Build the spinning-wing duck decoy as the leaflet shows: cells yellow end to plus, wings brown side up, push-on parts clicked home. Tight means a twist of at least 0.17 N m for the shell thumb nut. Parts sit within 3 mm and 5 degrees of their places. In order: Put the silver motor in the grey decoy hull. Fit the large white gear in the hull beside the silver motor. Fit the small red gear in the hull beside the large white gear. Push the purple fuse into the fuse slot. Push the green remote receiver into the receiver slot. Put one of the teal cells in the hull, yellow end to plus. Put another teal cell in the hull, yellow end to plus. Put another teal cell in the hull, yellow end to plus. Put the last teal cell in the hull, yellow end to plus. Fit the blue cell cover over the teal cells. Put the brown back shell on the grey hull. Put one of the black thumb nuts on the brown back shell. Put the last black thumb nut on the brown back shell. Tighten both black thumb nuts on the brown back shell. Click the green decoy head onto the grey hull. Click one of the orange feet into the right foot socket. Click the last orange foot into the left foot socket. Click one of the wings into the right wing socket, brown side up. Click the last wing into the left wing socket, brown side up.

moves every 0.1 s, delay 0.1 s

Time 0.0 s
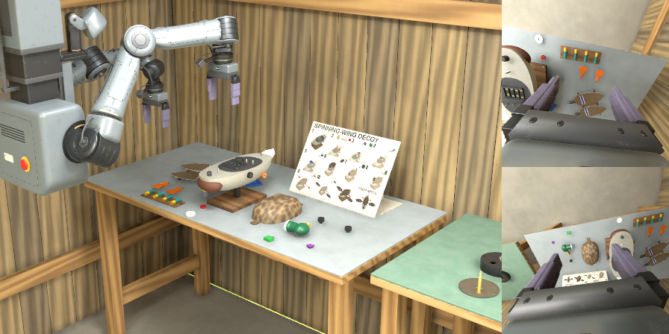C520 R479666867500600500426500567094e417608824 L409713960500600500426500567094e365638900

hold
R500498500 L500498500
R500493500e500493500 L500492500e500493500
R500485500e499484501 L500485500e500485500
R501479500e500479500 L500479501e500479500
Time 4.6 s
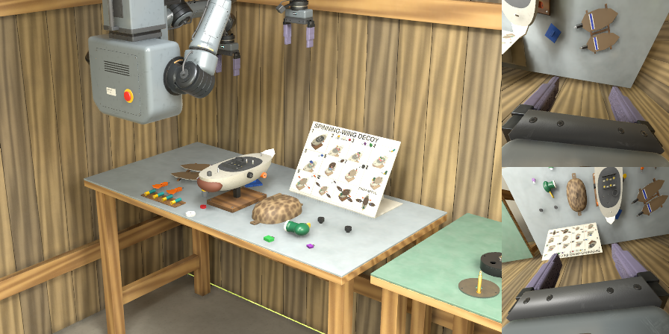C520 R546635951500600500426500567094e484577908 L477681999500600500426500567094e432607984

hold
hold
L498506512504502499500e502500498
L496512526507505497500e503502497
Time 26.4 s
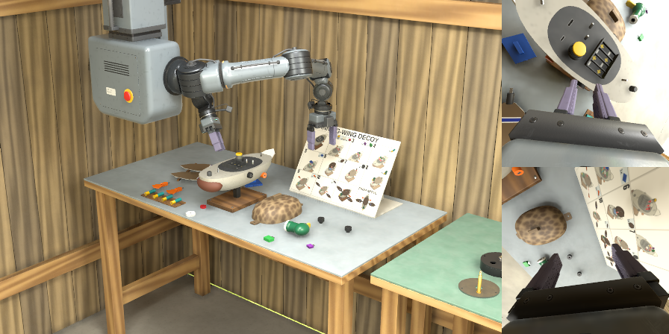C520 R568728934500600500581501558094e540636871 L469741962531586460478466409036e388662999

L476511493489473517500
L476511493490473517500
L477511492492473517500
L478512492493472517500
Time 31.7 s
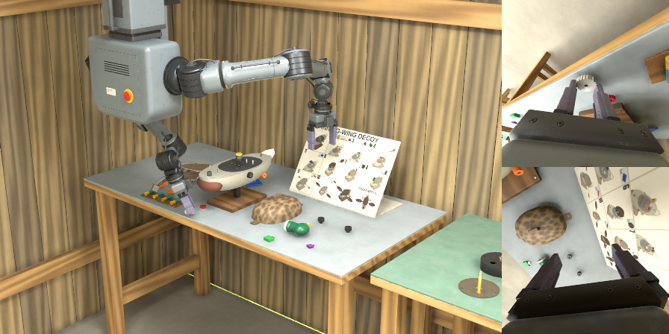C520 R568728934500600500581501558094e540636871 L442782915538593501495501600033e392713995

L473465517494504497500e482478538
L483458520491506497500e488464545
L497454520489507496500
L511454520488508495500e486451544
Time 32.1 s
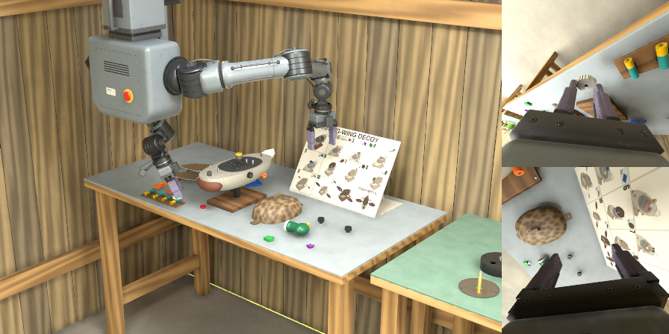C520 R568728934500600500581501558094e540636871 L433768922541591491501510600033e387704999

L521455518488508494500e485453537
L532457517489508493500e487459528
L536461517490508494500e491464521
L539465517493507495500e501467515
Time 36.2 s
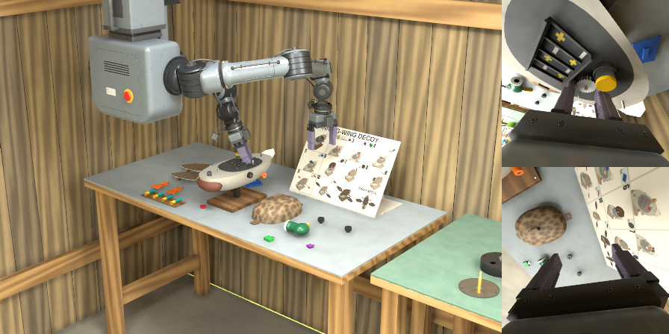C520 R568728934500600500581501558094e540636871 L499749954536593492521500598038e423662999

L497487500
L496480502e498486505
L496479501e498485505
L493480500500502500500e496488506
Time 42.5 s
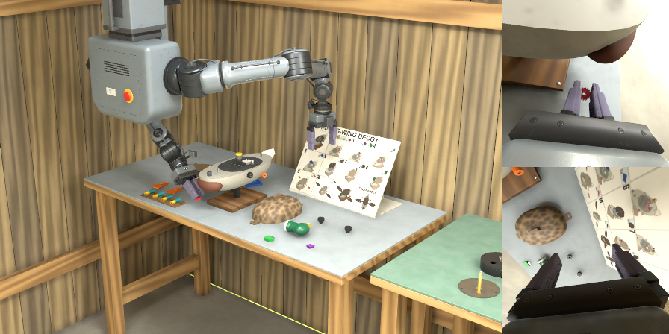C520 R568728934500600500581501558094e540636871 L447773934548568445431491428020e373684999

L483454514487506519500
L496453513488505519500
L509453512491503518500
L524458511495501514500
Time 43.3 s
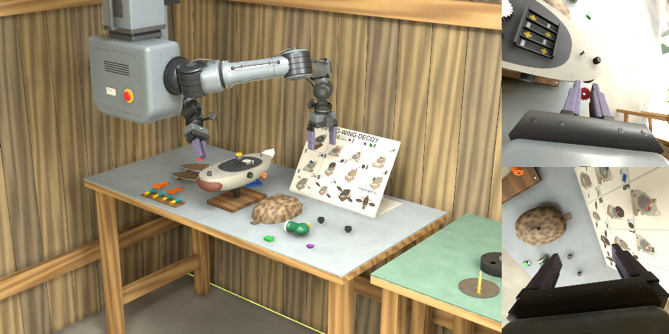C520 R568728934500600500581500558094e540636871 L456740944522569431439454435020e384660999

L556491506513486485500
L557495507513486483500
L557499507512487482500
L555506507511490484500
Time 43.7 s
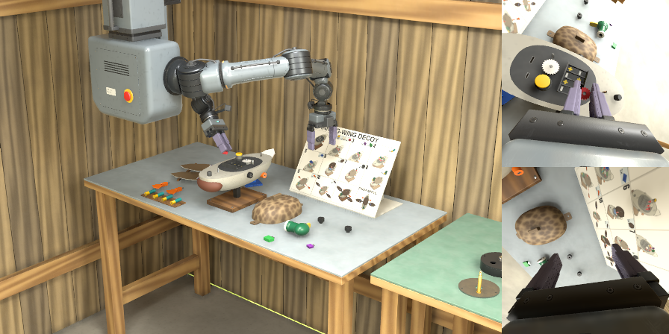C520 R568728934500600499581501558094e540636871 L481735947548573450447479418020e395658999

L550512508509493487500
L537514507505496492500
L521513506502498496500
L509508504
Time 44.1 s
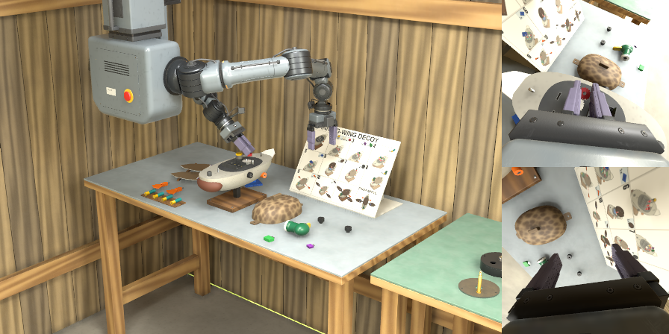C520 R568728934500600499581501558094e540636871 L502739950565567465454499411020e405665999

hold
L500501500
hold
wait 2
L500502499500500501500
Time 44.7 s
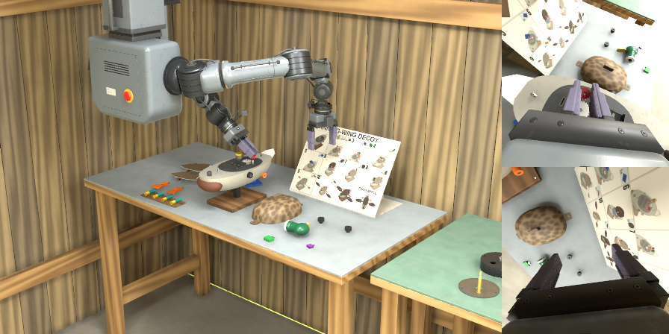C520 R568728934500600500581501558094e540636871 L505741951567566466455500411020e405667999

L499504499501500501500
L499504499
L500504499
L500505500
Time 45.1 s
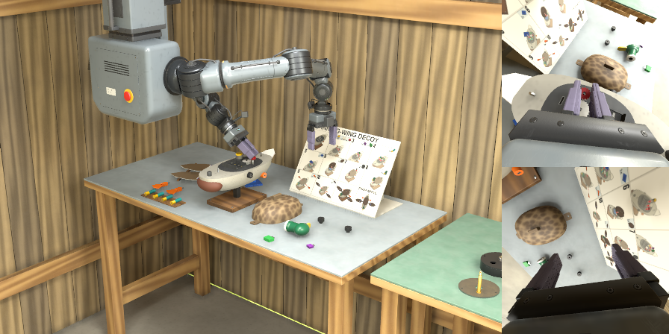C520 R568728934500600500581501558094e540636871 L504743950566567467455500411020e406667999

L500507500
L500507501e502500499
L500508500
L500508500
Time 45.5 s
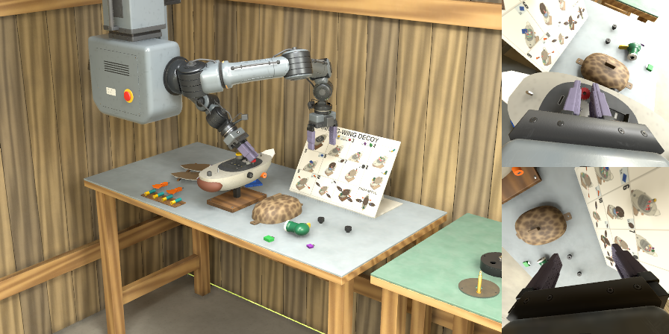C520 R568728934500600500581501558094e540636871 L504745950566567466455500411020e407668999

L500507500
L500504500
hold
hold
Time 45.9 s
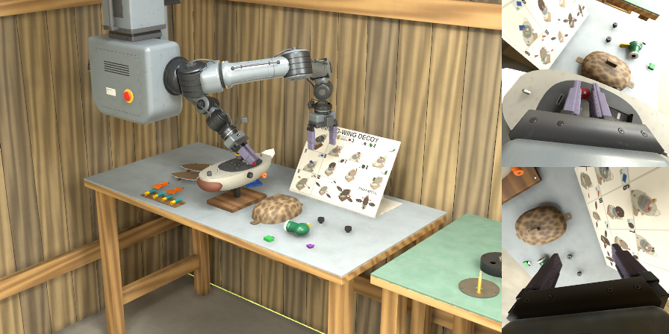C520 R568728934500600500581500558094e540636871 L504748950566567466454500411020e407669999

R511502501501501498500 L499502500500500501510
R520506499503503496500 L499502500500500501507
R514514484507507489500
R503522468512512481460
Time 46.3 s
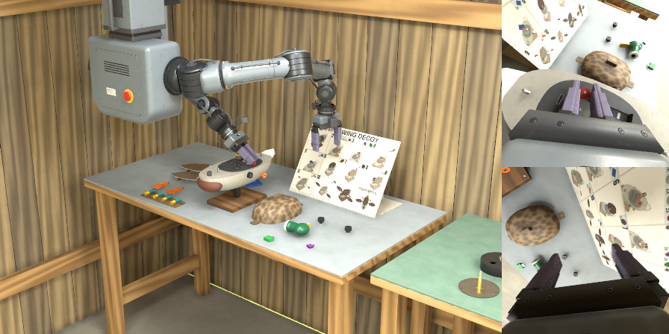C520 R574731932509600505584490553094e540638865 L504748951566568466454500411030e407669999

R495522463516514478460 L500500499
R492518466518514477460
R491515470519514478460
R489514472520513480465
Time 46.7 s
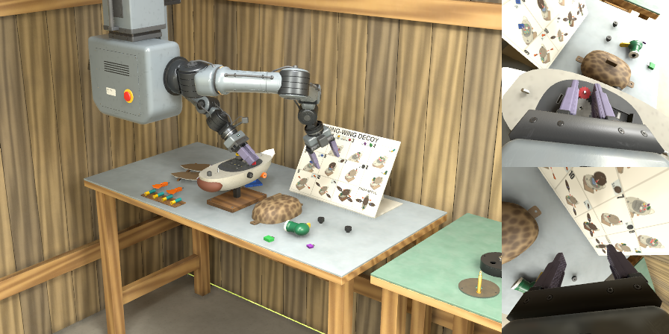C520 R572739918540589521584455531070e536644840 L504748950565568466454500411027e407669999

R490511475518511483500 L499497501
R492508478515509488500 L497493501
R493507482513507491500 L497490503
R493508482513507491500 L497490502
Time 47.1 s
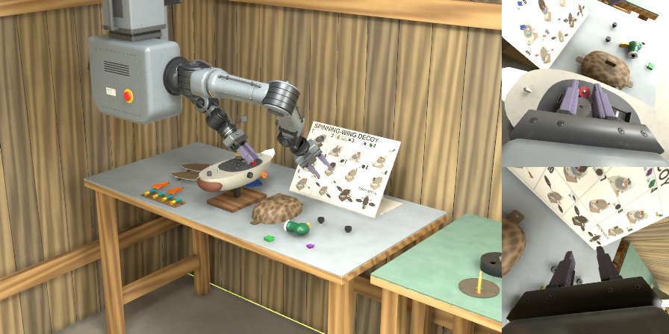C520 R567743907564569534573432501042e523651816 L503745951566568466455500411027e406668999

R490511475515509493500 L495488502
R486516464518512497500 L494484503
R482519458519513501500 L492481504
R481521456519513505500 L491479504501501501500
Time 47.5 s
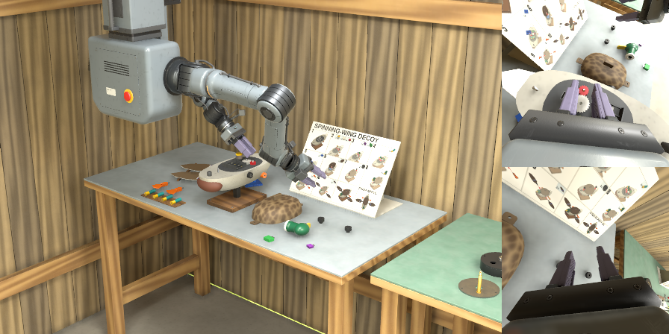C520 R562749894573558537568431475042e521653814 L501740952566568466455500411027e404665999

R480523456519513509500 L482482509503500505500
R480524456519512512500 L467491516505500510500
R480524456519511513500 L457502521506500513500
R480523456519510513500 L454511521507500516500e490477507
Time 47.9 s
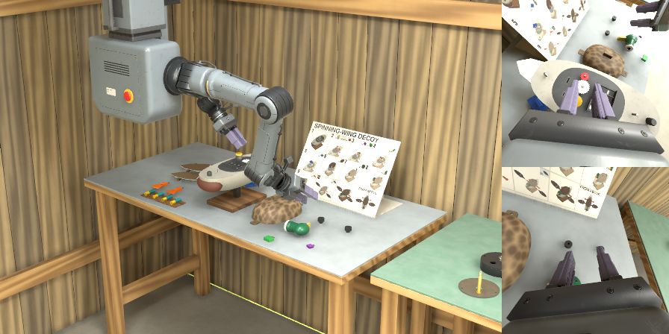C520 R553759875571558539569454444042e519654811 L490734957558576470454500411027e399656999

R482523455518509514500 L453517522509500517500e496478503
R484523455517509514500e501506502 L453521523510500518500
R487523454515508513500e501512504 L453524522509500519500
R492523453512507511500e499518504 L455524521509500519500
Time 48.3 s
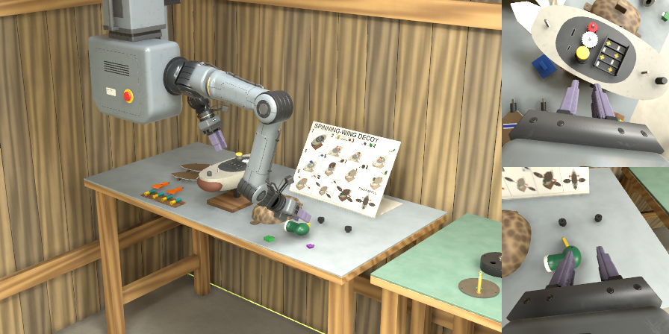C520 R545770852564561547565490425042e519657812 L467743968534592483454500411027e396647999

R499519459508506507500e495517499 L456525521509500519500
R504517467505504505500 L456526521509500518500
R505513475 L456527520508500516500
R503504489 L458528519507500513500
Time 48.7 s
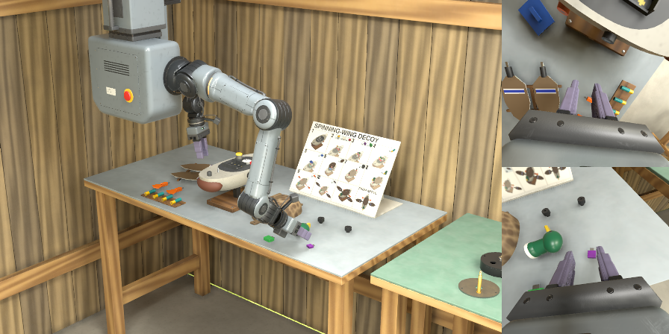C520 R546776839562562549562501421042e518662812 L447754977509599495455500411027e399647999

L465525517505501510500
R499500500 L477519511503500505500
L488512506
hold
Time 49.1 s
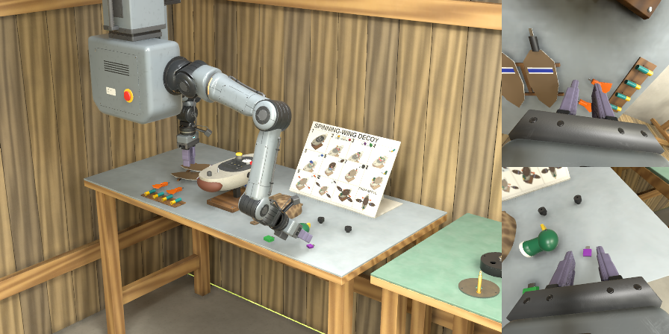C520 R546776838562562549562500421042e518662812 L437762982500600500455500411027e398650999

hold
hold
L500500500
R501501500500501500500
R503506502500505500500
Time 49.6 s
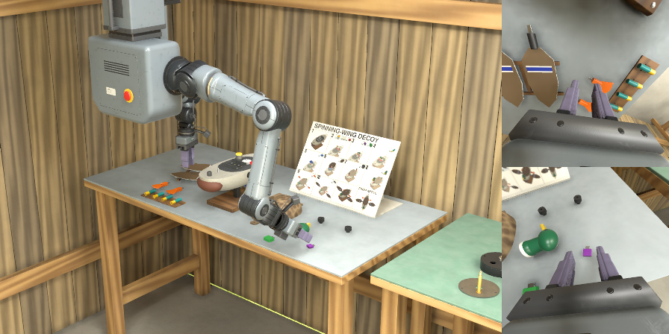C520 R546776838562562548561500421042e518662812 L436763983500600500454500411027e397651999

R505511505500508500500
R506513506500509500500
R507513505499509499500
R506512504499506500500
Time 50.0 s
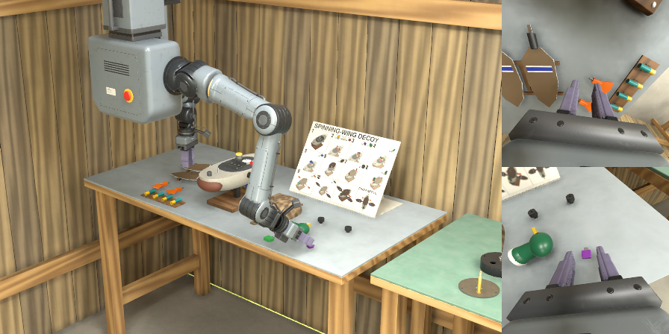C520 R549782840568561539550500414042e518668814 L436763983500600500455500411027e397651999

R505511504
R504508502
R502505502
R501502500
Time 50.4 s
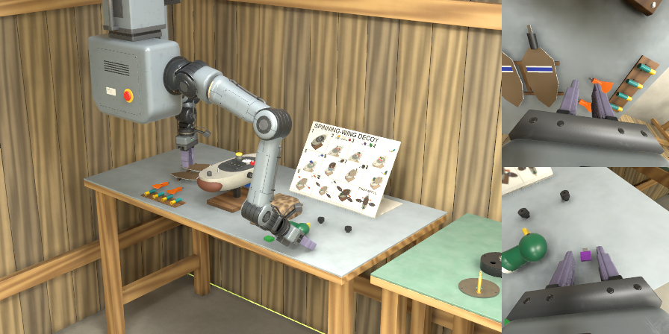C520 R551785842569562538549500413042e518670815 L436763983500600500454500411027e397651999

R501502500
R501502500500500499460
R501502500500500500460
R501502500500500500460
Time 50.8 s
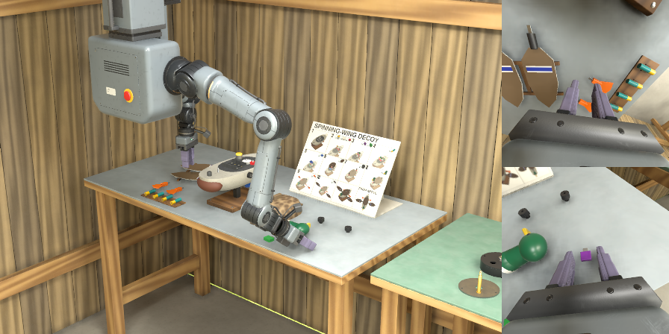C520 R551785842569561539549500413042e518671815 L436763983500600500454500411027e397651999

hold
R501502501499500500464
hold
hold
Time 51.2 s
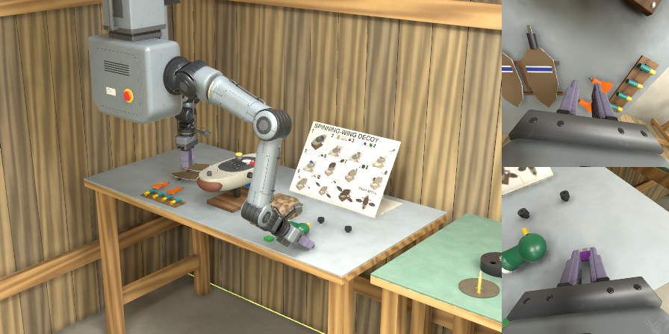C520 R551785841569561538549499413019e518671815 L436763983500600500454500411027e397651999

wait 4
R500498501
R502494502
R509490508
R516489516500500501500
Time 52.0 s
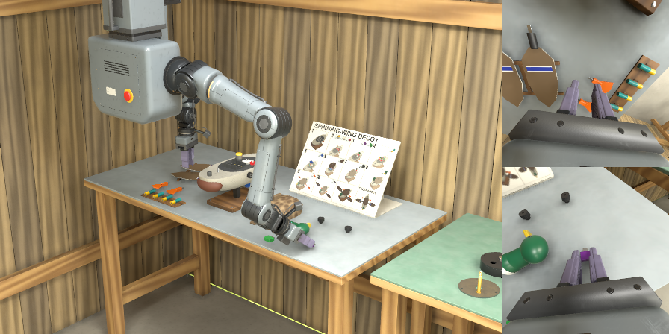C520 R552783843569562538549499413019e518668815 L436763983500600500455500411027e397651999

R520486528497501504500
R518482538494501507500
R511479544493501508500
R503480545492501509500
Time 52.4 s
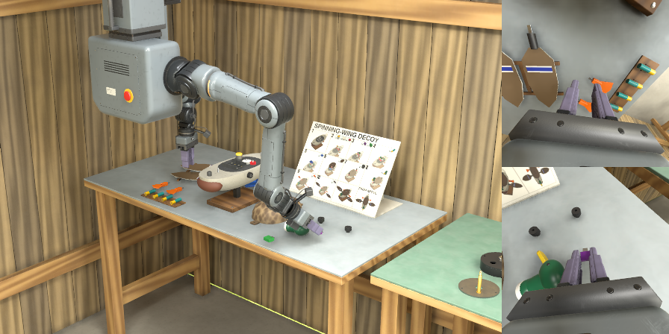C520 R560777856565568533547497412019e520659813 L436763983500600500455500411027e397651999

R497481546490502510500
R494482545489502511500
R491484541489501511500
R490486537489500510500
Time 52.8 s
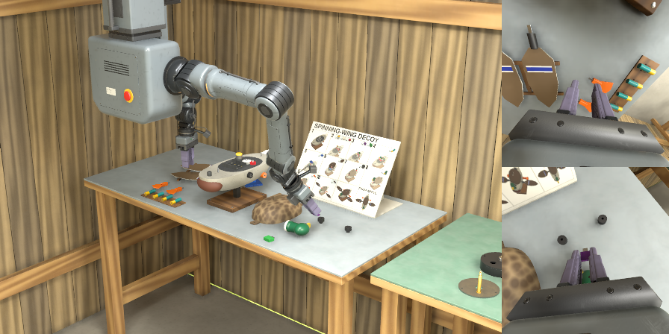C520 R558768876555581521546491412019e520651812 L436763983500600500455500411027e397651999

R488488535489499510500
R487488535489499510500
R487488534488498510500
R484487537486497513500
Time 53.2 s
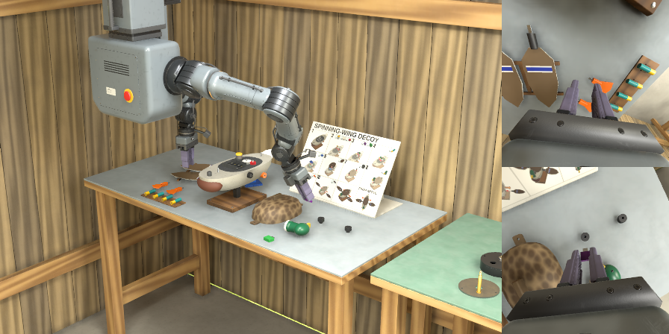C520 R552761894541591506551483416019e527659824 L436763983500600500454500411027e397651999

R481486540484496515500e526525566
R481488537486496514500e522514565
R483491530489497512500e517499556
R484492526490497511500e514486554
